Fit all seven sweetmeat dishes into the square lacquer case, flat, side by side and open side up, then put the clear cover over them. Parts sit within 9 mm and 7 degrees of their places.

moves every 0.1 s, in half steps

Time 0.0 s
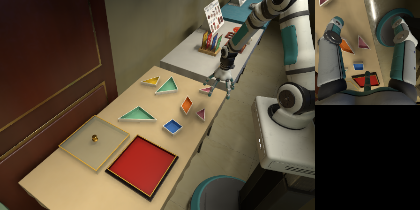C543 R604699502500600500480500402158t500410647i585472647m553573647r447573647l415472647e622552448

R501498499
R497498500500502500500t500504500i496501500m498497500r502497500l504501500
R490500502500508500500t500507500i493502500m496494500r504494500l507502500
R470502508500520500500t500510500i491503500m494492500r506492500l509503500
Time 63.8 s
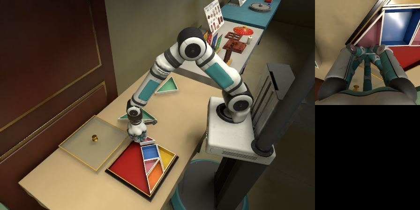C543 R485739432504600501433504426005t500486645i512495646m505507647r494508647l492498647e540591432

R501524501
R501524501
R504522501
R507518501
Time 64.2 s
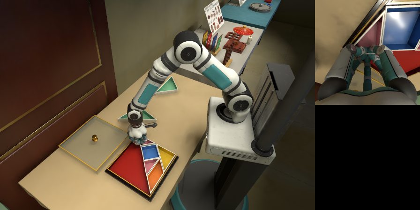C543 R485744432504600501433504426005t500486645i512495646m505507647r494508647l492498647e537595432

R507512501
R504506501
hold
hold
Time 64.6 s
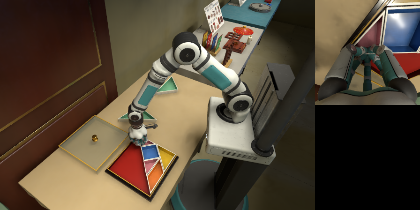C543 R485746432504600501433504426005t500486645i512495646m505507647r494508647l492498647e536596432

R501500501t500508496i490507494m491488491r509488491l514504491
Rt500503498i497503498m497496497r503496497l505502497
Rt500499500i501500500m500501500r500501500l499500500
hold
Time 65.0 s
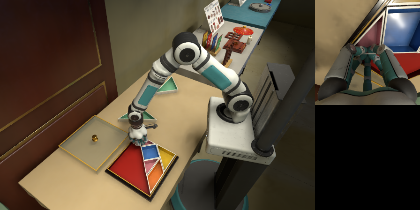C543 R485746432504600501433504426009t500485646i513494646m505509648r493510648l490498648e536596432

Rt500499500i501500500m501500500r500499500
Rr500499499l500499499
R501492501t500497499i503500499m502501499r499501498l498499499
R501484501t500496499i504500499m502502499r499502498l497498499
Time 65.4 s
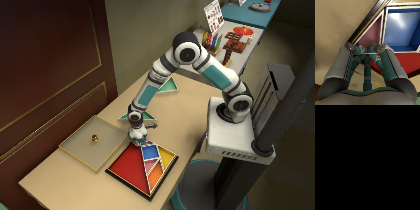C543 R485745432504600501433504426013t500482645i515493646m507509648r492511647l488497647e536596432

R503474503t500496499i505500499r499502499
R503470506t500498500m501502500l498499500
R500474520501498499500t500501501i501500501m501502500r499501501
R496482538503496500500i499501501m503504500r498503500l496499500
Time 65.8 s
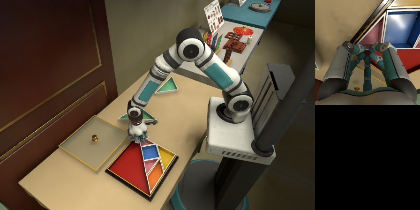C543 R485740435504600502434505425017t500480646i519493646m508512647r491513647l486496647e539593433

R493490562504496501500l496499500
R490496585506494503500t500501501
R489498601509492503500r499501500
R488498605509492503500
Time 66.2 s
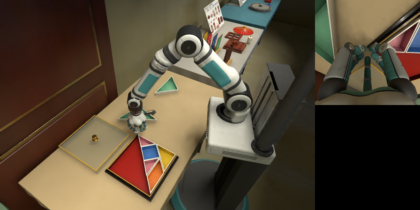C543 R482739454503600507438507422021t500481647i517494646m511515647r489515647l483495647e539593440

R488500605509494503500
R488502599509494503500
R492504584509494503500
R494504564507496501500
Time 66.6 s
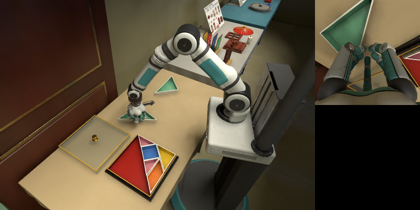C543 R480740474501599512441510420021t500482647i517494646m511515647r489515647l482495647e538596450

R496502538504498501500
R499502518
hold
hold
hold
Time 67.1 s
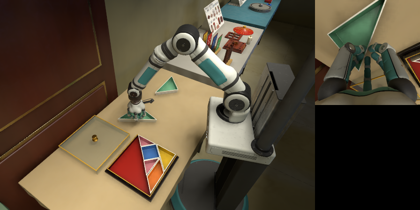C543 R479741478500599514441511420021t500482647i517494646m511515647r489515647l482495647e538597452

R501498501
R501500501t500499500i501500501m501501500r499501500l499499500
R503508500t500496500i504499501m502503500r498503500l497499500
R501514499i503499500m502503499
R500520500
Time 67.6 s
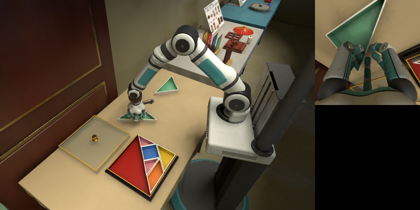C543 R479743478500599514441511420026t500479647i520493647m512517647r488517647l480494647e537598452

R501522501
R504520501i501500500
R503516500
R503512500
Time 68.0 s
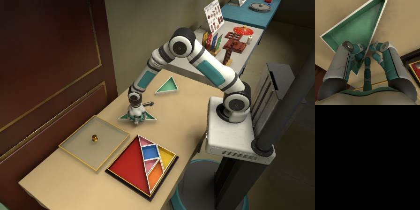C543 R479747478500599514442511420028t500478647i521493647m513518646r487518647l480493647e534601453

R501508501
hold
hold
hold
Rt500504500i497501500m498498501r502497500l504501500
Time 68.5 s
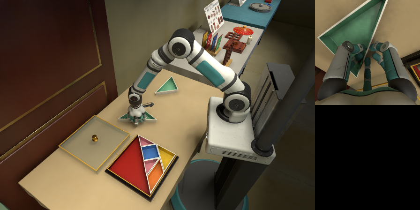C543 R479749478500599514441511420028t500478647i521493647m513518646r487518647l480493647e534602453

Rt500505500i495502500m498497501r503496500l506502500
Rt500505500m497496500r503496500
Rt500505500i495502500m496495500r503495500l506502500
Rt500505500i495502500m496495500r503495500l506502500
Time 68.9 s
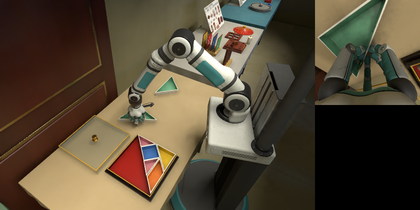C543 R479749478500599514441511420017t500484647i516495647m509513647r490513647l485495648e534602453

Rt500506500i495502500m497495500r504495500l502500499
Rt500500499i494501499m496494499r504494499
Ri494501499m496494499r504494499
R501500499i493501499m496494500r504493500l500501499
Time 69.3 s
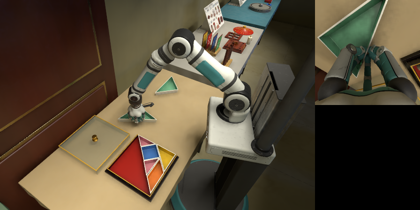C543 R479749478500599514442511420010t500484647i512496648m507509648r493510648l486494647e534602453

Ri493502499m495493501r505492501
Ri492503501
Rt500506497i488504496m492490493r508489492l508504496
Rt500515491i478507482m484479479r516478479l521508486
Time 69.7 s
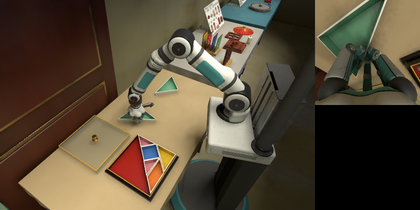C543 R479749478500599514442511420007t500484647i509496650m506507651r494507651l486494647e534602453

Rt500523485i467511468m478470466r522470466l531512476
Rt500525483i466512466m477469465r523469464l532513473
Rt500523485i467511469m478471468r523470467l529514475
Rr523471468l528516476
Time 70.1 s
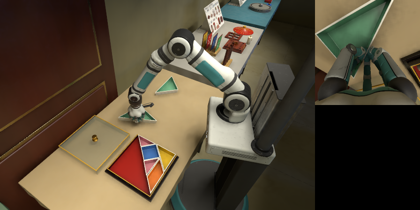C543 R479749478500599513442511420003t500487645i508497647m504506647r494506648l490493645e534602453

hold
R501490501501498501500i468511471
R501480501
R503466497
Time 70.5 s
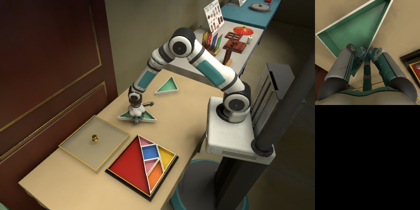C543 R479746478500599514442511419003t500487645i508497647m504506648r495506648l490493645e535601453

R503452489500502500500
R499444469500506500500
R499446441501510499500
R498458412501512499500
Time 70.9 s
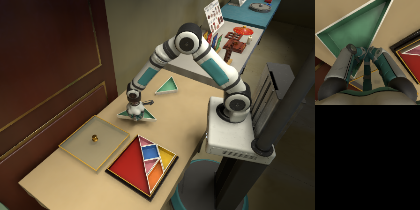C543 R478735468501599514438511423003t500487645i508497647m504506648r494506648l490493645e540594448

R498476390500514500500l527517476
R499490377500518500500
R496494374500518500500
R496496374500518500500
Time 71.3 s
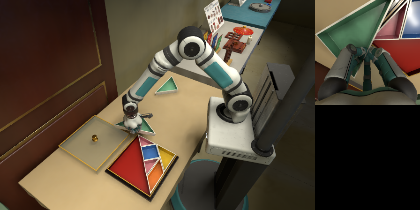C543 R478734441502599514428512431003t500487645i508498647m504506648r495506648l490494645e540592434

R496498374500518500500
R498498376500518500500
R498498376499518501500
R498496376499518501500
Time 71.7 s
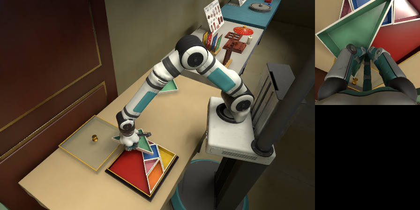C543 R477734412504599514419511442003t500487645i508498647m504506648r495506648l490494645e539594420

R498496376500518500500
R496498377500518500500
R496500380499518501500
R499500394499514499500
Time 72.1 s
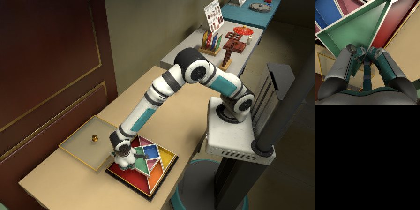C543 R476734385505599513412511454003t500487645i508498647m504506648r495506648l490494645e539599407

R498502415499512499500l527518476
R499502443499508501500
R501500470499504501500
R501498490500502500500
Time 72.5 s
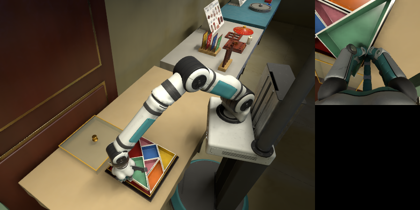C543 R475735374506599513410511459003t500487645i508498647m504506648r495506648l489494645e538603400

R501498499
hold
hold
hold
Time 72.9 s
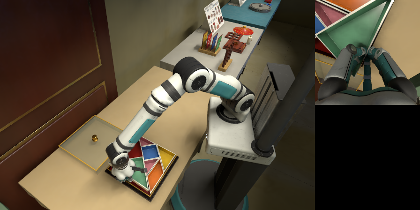C543 R475735373506599513410511459003t500487645i508498647m504506648r495506648l489494645e538603400

R503504503499496499500
R503512503497494500500
R501518504497496500500
R503520503t501521485l526519475
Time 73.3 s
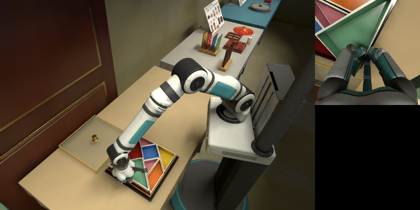C543 R475739374506599511411510456003t500487645i508498647m504506648r495506648l489494645e537605400

R503520503499500501500
R501518501497500503500
R504514501496500501500
R504510499496500501500
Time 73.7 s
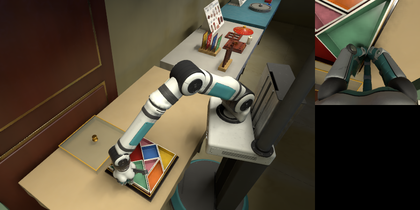C543 R476744374505600508411508456003t500488645i508498647m504506648r495507648l489494645e536607400

R504506499
R503504500
hold
hold
hold
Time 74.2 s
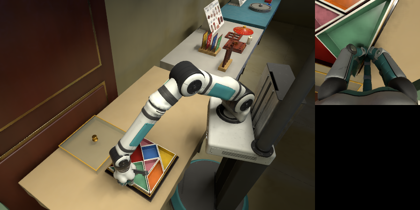C543 R476745373504600508411507456003t500488645i508498647m504506648r495507648l489495645e535607400

R504498501499500501500t500511493i482506487m488483486r513483486l515509489
Rt500501500i499500500m500499500r500499500l501500500
R501498501t500499500i500499500m500500499r500500499l499500500
Ri500500499r499500499
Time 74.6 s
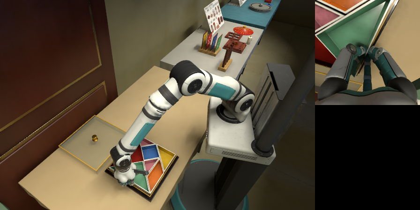C543 R476745373504600507411506456008t500485646i511498648m506509649r494508649l488493646e535607400

Rt500500499m499499498r499501499l500501499
Ri500500499m499499498l500501499
R503490503t500497499i503499499m501502499r497503500l496500499
R503482503t500491499i509496499m505507498r495508499l491500499
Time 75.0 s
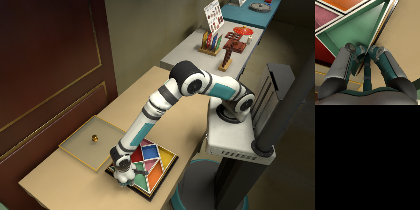C543 R476745373504600507411507456012t500484645i512497647m507510648r492510648l486492646e535607400

R504474510t500489500i509496499m506508498r494509498l489500500
R507472521500504500500t500494501l494500501
R512476548500512500500t500499501m503504500r497504499l499500501
R518482576501518499500t500502501r499501500
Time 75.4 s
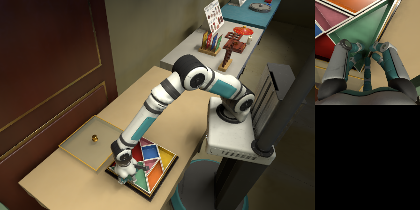C543 R477740379504600507409507459030t500475646i521494646m512518646r487518646l478493646e537602403

R525490601501522499500t500503501l501501501
R528496618501526501500
R531498627501530501500
R532498625501530499500t500501500
